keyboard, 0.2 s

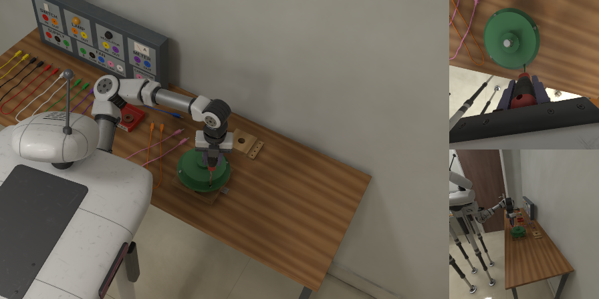R 70 1353 1030, 1 100 1, 100 -1 -2, 33. Base. Camera 1569, 6 78 62, 100 -8 0

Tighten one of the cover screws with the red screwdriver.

> d1 r1 w1 e26 x31
